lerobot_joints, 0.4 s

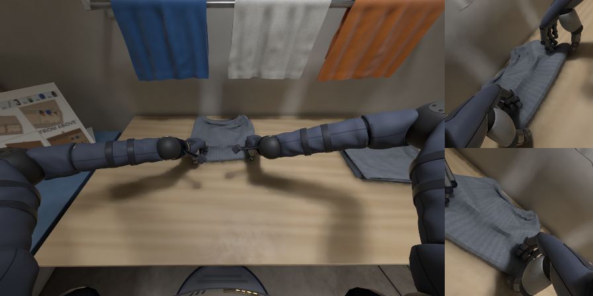R joints 102 35 -125 111 34 -55 100, 578 -121 824, 16 1 -99, 98 8 16, 42, tips 15 19 124, 21 75 125, 4 75 125, -12 76 122, -28 78 109. L joints 80 44 -98 112 37 -51 63, 555 94 823, 14 -6 -99, -90 41 -15, 42, tips 15 -19 124, 21 -75 126, 4 -75 126, -12 -76 121, -28 -78 109. Torso joints 608. Base. Head 0 46. Camera 131 0 1320, 70 0 -72, 0 -100 0
{"right_j1.pos": 101.7, "right_j2.pos": 34.7, "right_j3.pos": -125.0, "right_j4.pos": 110.5, "right_j5.pos": 34.2, "right_j6.pos": -54.7, "right_j7.pos": 99.6, "right_grip.pos": 43, "right_thumb_x.pos": 14.9, "right_thumb_y.pos": 18.6, "right_thumb_z.pos": 124.1, "right_index_x.pos": 21.0, "right_index_y.pos": 75.1, "right_index_z.pos": 124.9, "right_middle_x.pos": 3.9, "right_middle_y.pos": 75.2, "right_middle_z.pos": 125.0, "right_ring_x.pos": -12.3, "right_ring_y.pos": 76.1, "right_ring_z.pos": 121.8, "right_little_x.pos": -27.8, "right_little_y.pos": 78.3, "right_little_z.pos": 109.4, "left_j1.pos": 80.3, "left_j2.pos": 44.2, "left_j3.pos": -98.2, "left_j4.pos": 112.2, "left_j5.pos": 36.8, "left_j6.pos": -50.8, "left_j7.pos": 63.4, "left_grip.pos": 43, "left_thumb_x.pos": 15.2, "left_thumb_y.pos": -18.6, "left_thumb_z.pos": 124.4, "left_index_x.pos": 20.9, "left_index_y.pos": -75.4, "left_index_z.pos": 125.8, "left_middle_x.pos": 4.0, "left_middle_y.pos": -75.1, "left_middle_z.pos": 125.7, "left_ring_x.pos": -12.1, "left_ring_y.pos": -76.0, "left_ring_z.pos": 121.4, "left_little_x.pos": -27.7, "left_little_y.pos": -77.8, "left_little_z.pos": 109.4, "t1.pos": 607.6, "forward.pos": 0.0, "left.pos": 0.0, "turn_left.pos": 0.0, "pan.pos": 0.0, "tilt.pos": 45.9}

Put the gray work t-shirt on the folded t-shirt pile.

{"right_j1.pos": 100.6, "right_j2.pos": 34.5, "right_j3.pos": -125.0, "right_j4.pos": 109.7, "right_j5.pos": 33.3, "right_j6.pos": -54.4, "right_j7.pos": 99.8, "right_grip.pos": 43, "right_thumb_x.pos": 15.1, "right_thumb_y.pos": 18.4, "right_thumb_z.pos": 124.0, "right_index_x.pos": 21.0, "right_index_y.pos": 75.3, "right_index_z.pos": 124.9, "right_middle_x.pos": 3.9, "right_middle_y.pos": 75.2, "right_middle_z.pos": 125.1, "right_ring_x.pos": -12.3, "right_ring_y.pos": 75.9, "right_ring_z.pos": 121.8, "right_little_x.pos": -27.5, "right_little_y.pos": 78.7, "right_little_z.pos": 109.4, "left_j1.pos": 79.6, "left_j2.pos": 43.9, "left_j3.pos": -98.2, "left_j4.pos": 111.6, "left_j5.pos": 36.0, "left_j6.pos": -50.5, "left_j7.pos": 63.8, "left_grip.pos": 44, "left_thumb_x.pos": 15.3, "left_thumb_y.pos": -18.3, "left_thumb_z.pos": 124.4, "left_index_x.pos": 20.9, "left_index_y.pos": -75.6, "left_index_z.pos": 125.8, "left_middle_x.pos": 4.0, "left_middle_y.pos": -75.2, "left_middle_z.pos": 125.7, "left_ring_x.pos": -12.2, "left_ring_y.pos": -75.8, "left_ring_z.pos": 121.4, "left_little_x.pos": -27.6, "left_little_y.pos": -77.6, "left_little_z.pos": 109.4, "t1.pos": 607.5, "forward.pos": 0.0, "left.pos": 0.0, "turn_left.pos": 0.0, "pan.pos": 0.0, "tilt.pos": 46.0}
